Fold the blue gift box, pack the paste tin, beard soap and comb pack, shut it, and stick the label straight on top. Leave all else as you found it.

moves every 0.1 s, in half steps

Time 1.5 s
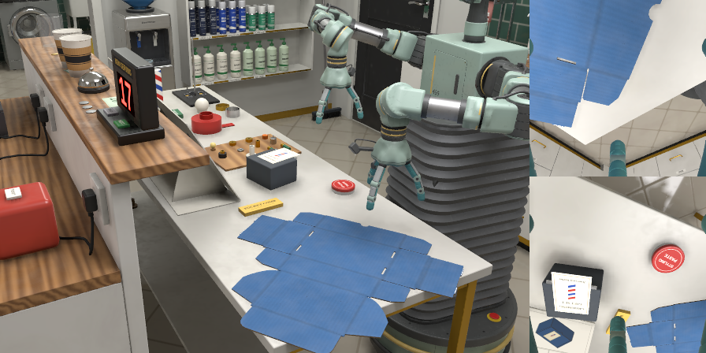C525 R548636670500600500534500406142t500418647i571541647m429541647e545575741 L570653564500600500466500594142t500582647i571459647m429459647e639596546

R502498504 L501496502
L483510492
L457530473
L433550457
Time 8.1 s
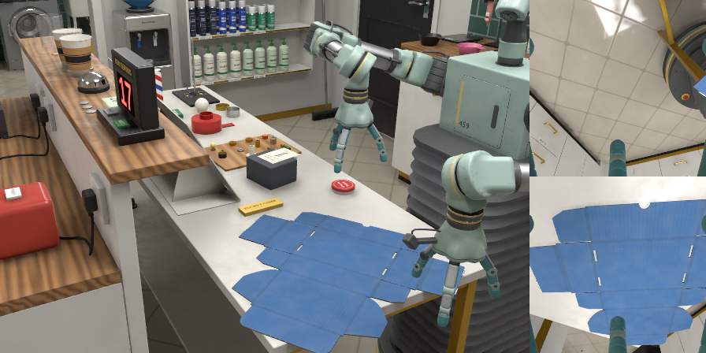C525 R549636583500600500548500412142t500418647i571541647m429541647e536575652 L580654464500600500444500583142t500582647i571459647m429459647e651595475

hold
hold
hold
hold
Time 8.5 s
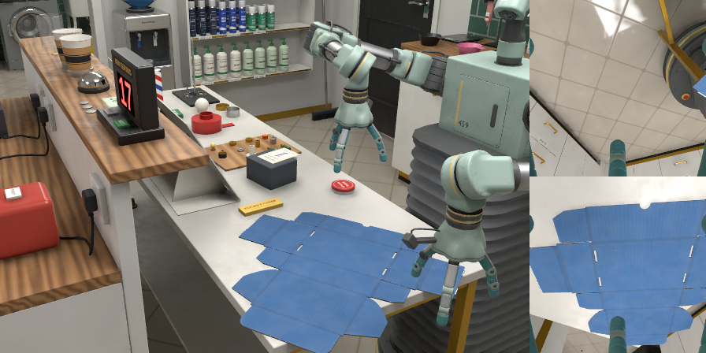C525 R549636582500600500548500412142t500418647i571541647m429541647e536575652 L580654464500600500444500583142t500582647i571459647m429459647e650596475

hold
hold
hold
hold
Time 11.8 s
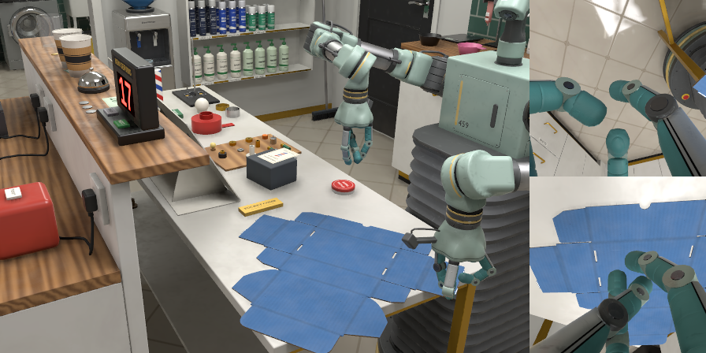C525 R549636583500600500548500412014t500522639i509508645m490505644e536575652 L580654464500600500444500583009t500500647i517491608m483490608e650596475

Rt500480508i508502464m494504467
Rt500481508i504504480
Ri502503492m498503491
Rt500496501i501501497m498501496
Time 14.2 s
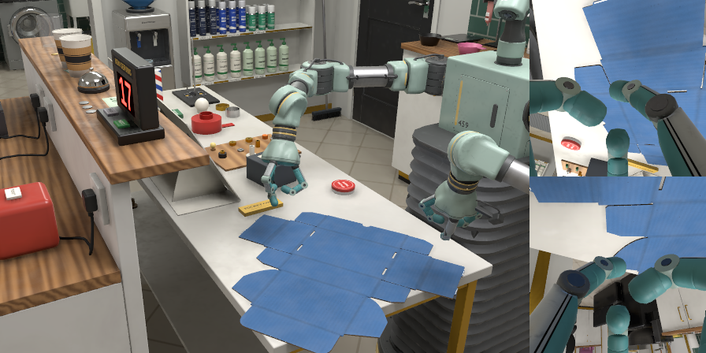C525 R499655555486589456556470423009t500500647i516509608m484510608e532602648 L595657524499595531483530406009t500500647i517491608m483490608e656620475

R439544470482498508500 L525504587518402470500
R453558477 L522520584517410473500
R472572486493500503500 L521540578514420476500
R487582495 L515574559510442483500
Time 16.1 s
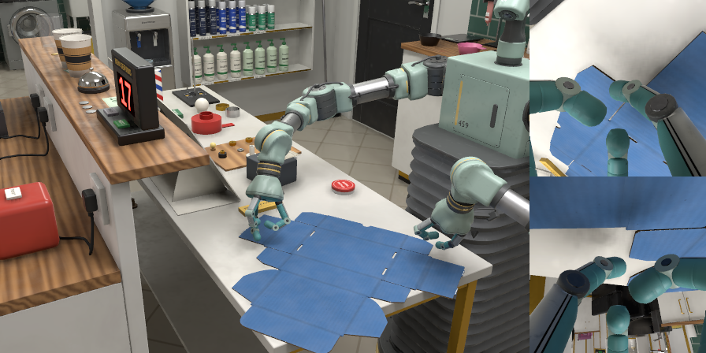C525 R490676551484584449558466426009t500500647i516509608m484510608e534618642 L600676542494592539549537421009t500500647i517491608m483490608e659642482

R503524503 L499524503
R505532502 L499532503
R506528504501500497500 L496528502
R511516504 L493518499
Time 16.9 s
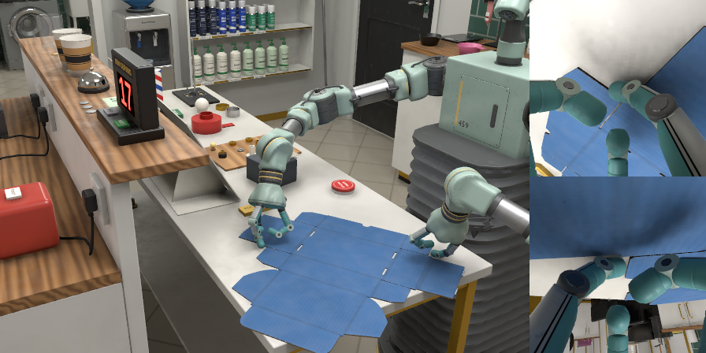C525 R492681551487586450557465425009t500500646i516509608m484510608e535621642 L597681541494592539549537421010t500500646i517491608m483490608e659644483

R514498518502500495500 L497498488
R515498524504500494500 L504498483
R516498532503500492500 L507498475
R521496539505500491500 L509498470
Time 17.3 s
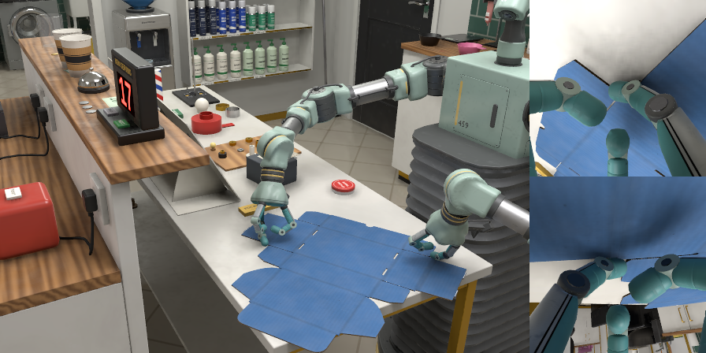C525 R495681555490587452555465425010t500501646i516509608m484510608e534620645 L597681539494592539549537421010t500499646i517491608m483490608e660643482

R524496544506500489500t500499501 L507498466t500501501
R525496548508500488500 L508498464
R528496549507500486500 L506498460t500502501
R531498550507500486500 L505498461
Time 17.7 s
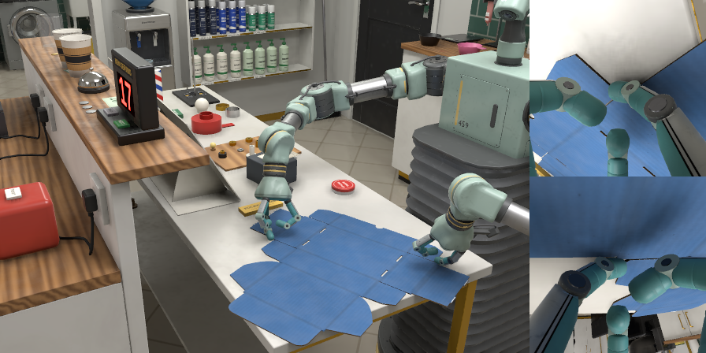C525 R499681562495589455553464423010t500501647i516509608m484510608e533619651 L598681533494592539549537421010t500499646i517491608m483490608e664641480

R533498549509500485500 L502498460
R535498550509500485500 L500498461
R535498550508500483500 L500498461t500502501
R539498548508498483500 L498498461
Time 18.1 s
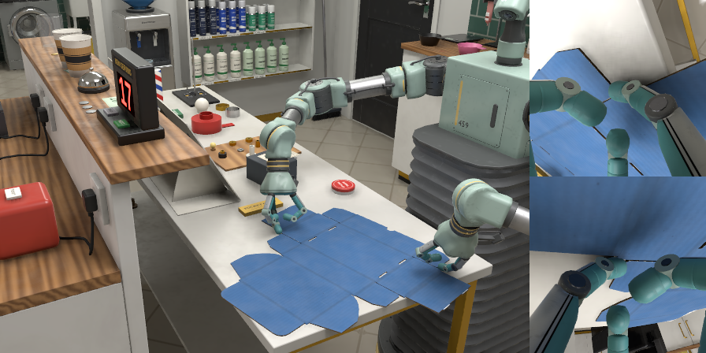C525 R504681570503591459550463422010t500501647i516509608m484510608e533618657 L598681526494592539549537421010t500499646i517491608m483490608e667639479

R538498547508498483500t500498501 L497498464
R539498544509500485500 L495498465
R537498540509500485500 L495498469t500503501
R535498535507500486500 L495498474
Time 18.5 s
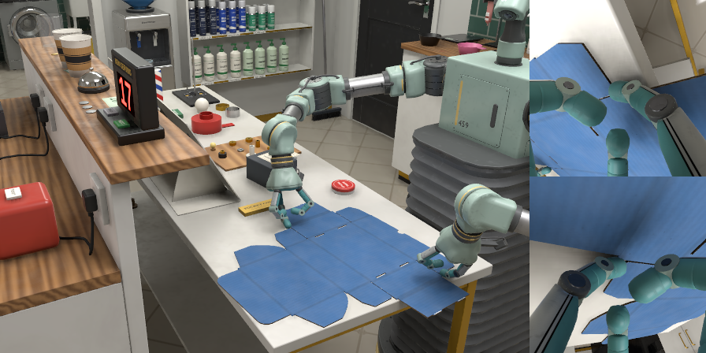C525 R510681577511592463547463420010t500500647i516509608m484510608e532617662 L597681520494592539549537421010t500500646i517491608m483490608e668637478

R528498529506500489500 L495498478
R523498523505500491500e500490509 L495498483
R517496519504500494500e499494503 L497498488
R506492515e499492503 L505494491
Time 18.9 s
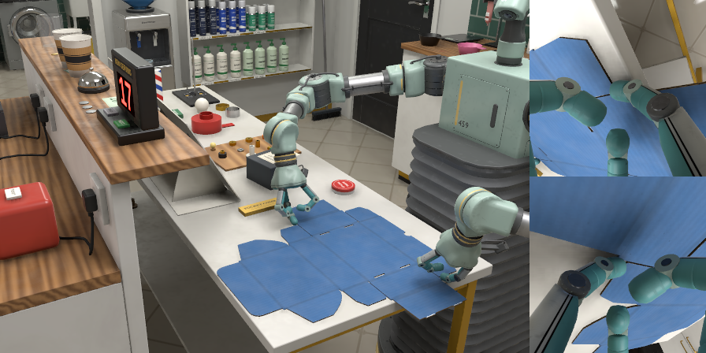C525 R514681580516593466545462419009t500500647i516509608m484510608e532616665 L596681517494592539549537421010t500501646i517491608m483490608e668636478

R499484512500500500500 L515486494
R508462518496500502500 L523474497t500501501
R527442527496500500500t500501499 L527466497501500502500t500499500
R562446542492500497500 L526470499503500507500
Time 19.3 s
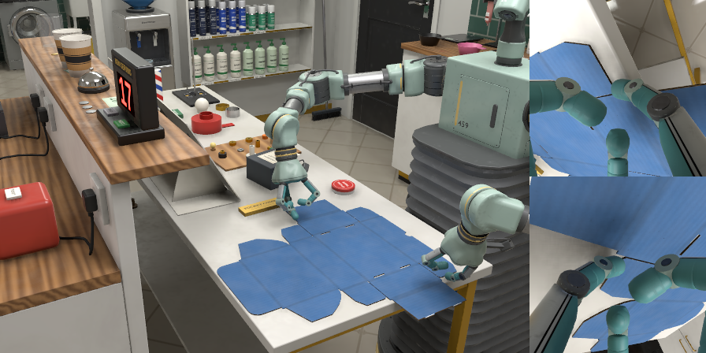C525 R515677583516592465545462419010t500499647i516509608m484510608e533613669 L599679515494592539549537421011t500502647i517491608m483490608e671634477

R592466556490500493500 L522478501505500511500t500498499
R611486565490500491500 L519488503506498515500
R618496568490498491500 L515492504507498516500
R618502570489498490500 L515496504508498518500
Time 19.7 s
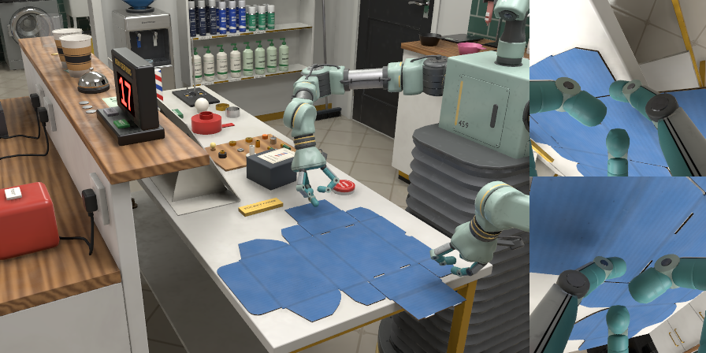C525 R531673593519590461543456421009t500500646i516509608m484510608e536614684 L602676516487590542546543423009t500500647i517491608m483490608e678633477

R618508570489498490500 L516496506508500518500
R617512573489500490500 L516498506506500519500
R610514572490500491500e545512587 L515498504506500519500
R581510554492500492500e535504563 L511498504
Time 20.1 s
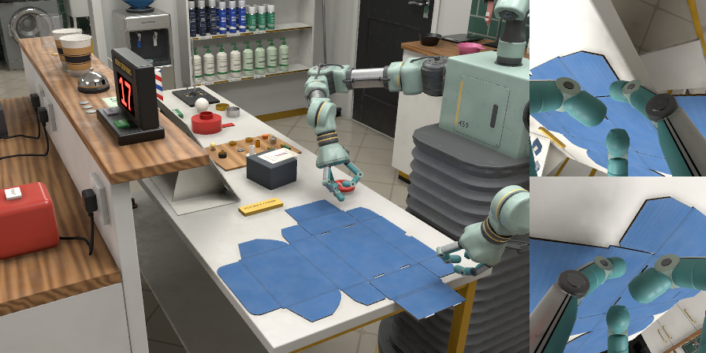C525 R550675604523586455541449424009t500500646i516509608m484510608e543617700 L604676516477586545542551424009t500500647i517491608m483490608e686633477

hold
hold
hold
hold
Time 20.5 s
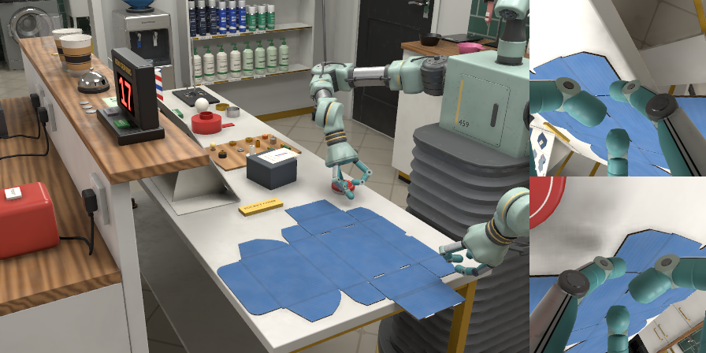C525 R555676607525585454540447425009t500500646i516509608m484510608e545617704 L604676517475585546540553425009t500500647i517491608m483490608e688633478

hold
R501512502496498500500 L502512505503498503500
R499526498492498497500 L504526509506498504500
R501534497 L502532510
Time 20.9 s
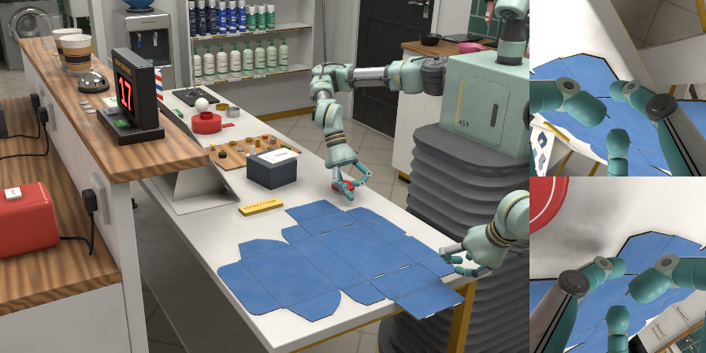C525 R555677607526584453540446426009t500500646i516509608m484510608e546618705 L604677517474584547540554426009t500500647i517491608m483490608e689634478

R502530495 L500528509
R506520493 L497518508503498501500
R505510491 L496510511
R507502490 L495504513
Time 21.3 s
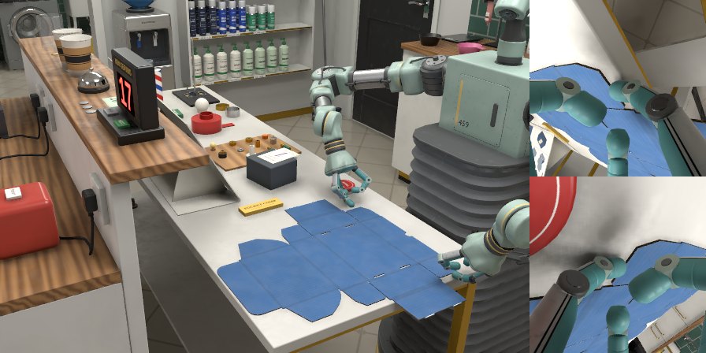C525 R555682606527583451540444427009t500500646i516509608m484510608e546620704 L604682518473583549540556427009t500500647i517491608m483490608e689636479

R508498488 L494500516
R510498487 L494498516
R510498487 L493498514
L496498511
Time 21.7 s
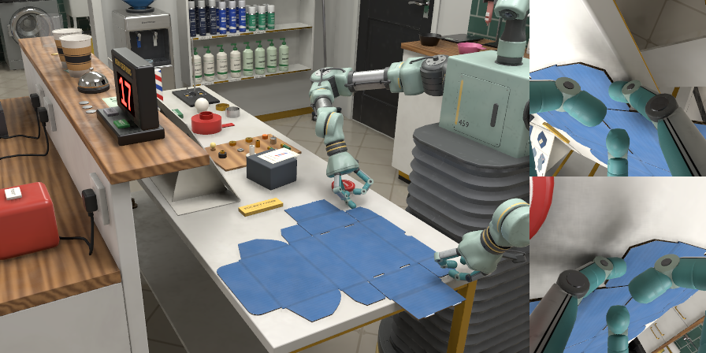C525 R556682604527583451540444427009t500500646i516509608m484510608e545621702 L603682520473583549541556428009t500500646i517491608m483490608e688637479

R506496493 L498496510
R508486492503500501500t500501500 L498486510497502499500
R509474490506500504500t500502500 L495474513494502496500t500499500
R511460484507498506500 L493460518492502497500t500497499
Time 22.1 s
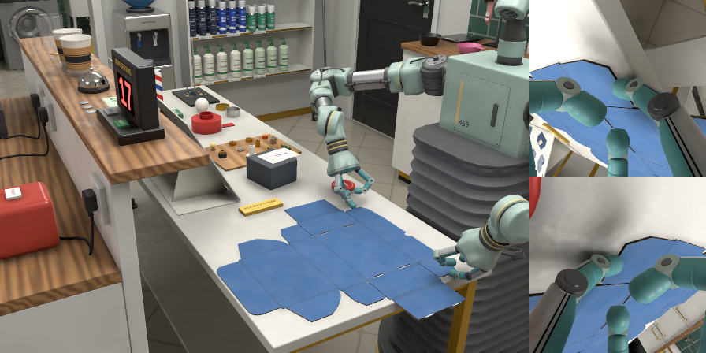C525 R557680604526584452540446426012t500496649i516509608m484510608e544620701 L602680521474584547541554427012t500504649i517491608m483490608e686637479

R514450478507498506500t500506498 L491450524492500497500
R519444470507498506500 L487444534491500495500t500493497
R527442457509500505500 L479444546491500495500
R533448446511500506500 L473450558490502493500
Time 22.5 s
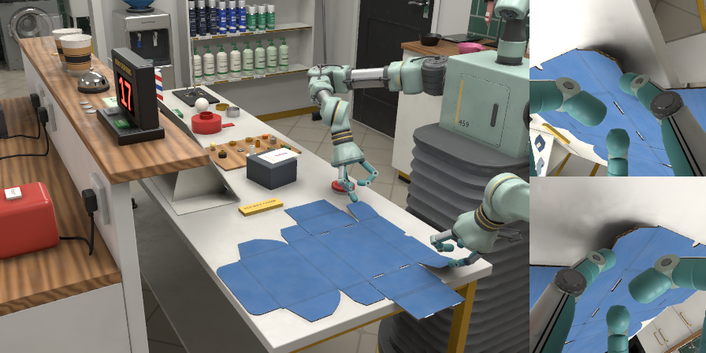C525 R558672601523587457542452423017t500488653i516509608m484510608e541616696 L601672524476588542543548424017t500511652i517491608m483490608e680635477

R539460435511498506500t500514493e459476402 L467462569490502493500t500483492
R544480426509498505500t500518492e463488392 L462482578490502493500t500480491
R550504419509498505500t500520490e467498381 L458506584490502493500t500484492
R545520423511500504500t500511493 L461518574489500494500t500497499
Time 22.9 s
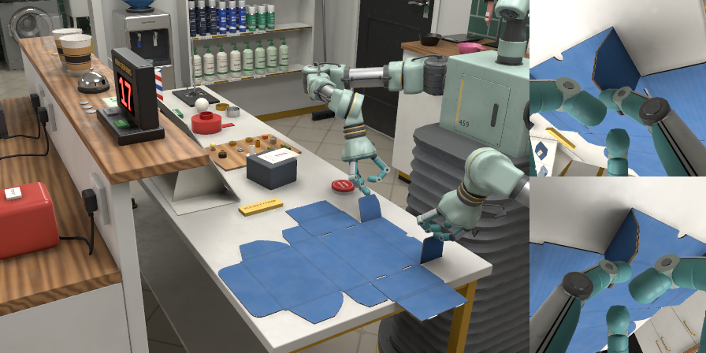C525 R564666591520591464544459421016t500509641i516509608m484510608e534612680 L595667534480591536544541420017t500488639i517491608m483490608e663636478

R542524431511500506500t500504497 L464520568489500494500t500501501
R537532440511500506500t500496503 L469528564489500496500t500504503
R533538446t500493505 L471536559492500497500t500505504
R528548455t500490507 L476548550495500498500t500506504
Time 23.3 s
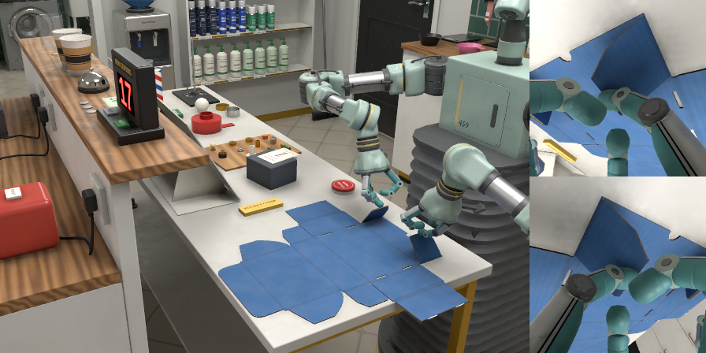C525 R570671580517594469546465418016t500511640i516509608m484510608e532614663 L589671544483594531545535418017t500489641i517491608m483490608e649639483

R524554461t500495504 L481554541t500507504
R517542475t500494504 L489542529t500508505
Rt500495504 Lt500508505
Rt500494504 Lt500508504
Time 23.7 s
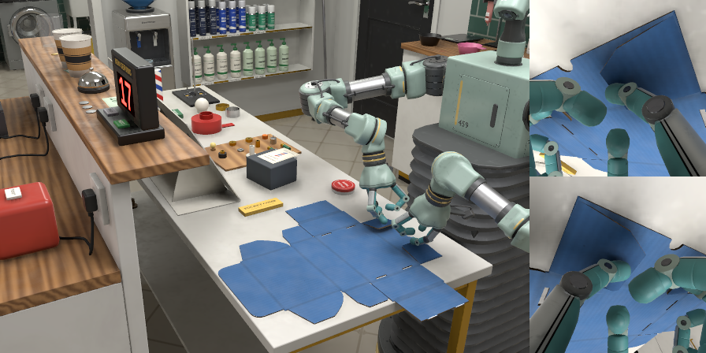C525 R572679575517594470546465418012t500504645i516509608m484510608e533619657 L587679549484594530545534418011t500497646i517491608m483490608e646644486

Rt500494503 Lt500507503
Rt500495502 L501500502t500508503
Rt500496502
Lt500508504
hold
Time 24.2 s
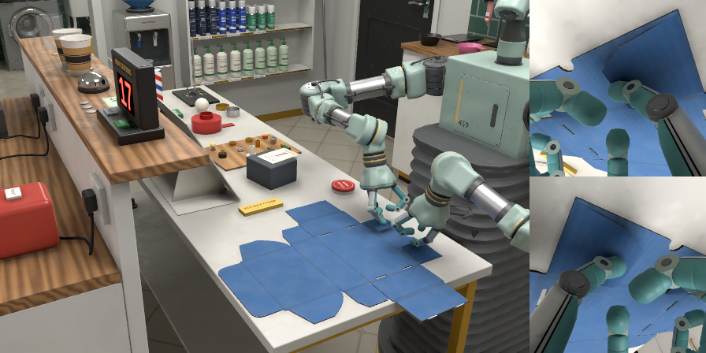C525 R573679575517594470546465418010t500500647i516509608m484510608e533620656 L587679550483594530545534418010t500499646i517491608m483490608e645644487

R498476505 L507480490
R493436514e492452512 L517442475
R481404532497500499500t500499501 L528410455503498501500
R472394556492498497500 L538394437506498504500
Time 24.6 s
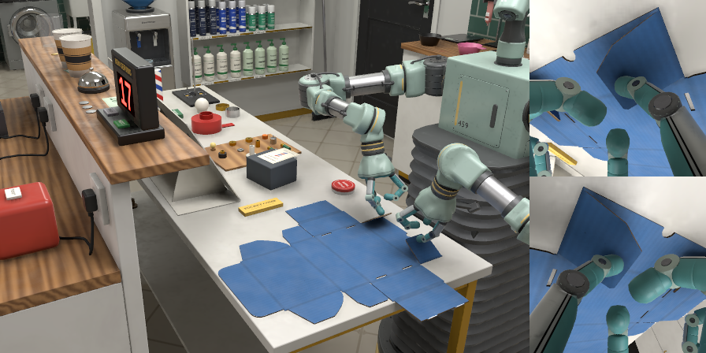C525 R570669578517594469545465418011t500497648i516509608m484510608e532614659 L589670545483594530546535418013t500506649i517491608m483490608e647640484

R453408573489498494500t500502499 L539404419511500506500t500497499
R431430576487500495500t500502498 L531426401512500508500t500495498
R404458560487500495500t500502498 L504454389512500508500t500495497
R384486534489500496500 L471484384510500507500t500497498
